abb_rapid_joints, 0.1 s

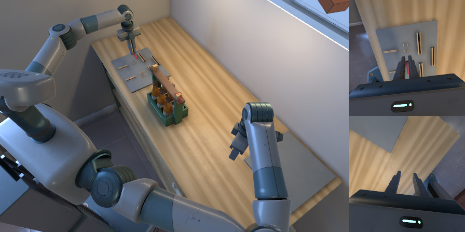R joints 121 79 -103 116 -77 103 -53, 451 -483 259, 0 0 -100, -100 0 0, 42. L joints 89 36 -89 59 -91 90 -90, 767 361 119, 1 0 -100, 92 -39 1, 10. Torso joints 727. Base. Camera 23 -493 1034, 45 32 -83, 58 -81 0
T_ROB_R: MoveAbsJ [121.4,79.4,-103.0,115.7,-76.8,103.4,-52.8], vmax, fine, tool0;
T_ROB_R: g_MoveTo 42.4;
T_ROB_L: MoveAbsJ [89.4,35.8,-88.9,59.0,-91.3,89.5,-89.5], vmax, fine, tool0;
T_ROB_L: g_MoveTo 10.5;
Set_torso [726.7];
Set_base [0.0,0.0,0.0];

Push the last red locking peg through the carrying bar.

T_ROB_R: MoveAbsJ [121.1,79.5,-103.1,115.9,-77.1,103.0,-52.8], vmax, fine, tool0;
T_ROB_L: MoveAbsJ [92.5,35.4,-88.3,67.2,-89.4,93.2,-80.9], vmax, fine, tool0;
T_ROB_L: g_MoveTo 0.5;
Set_torso [729.6];
Set_base [0.1,0.1,0.0];
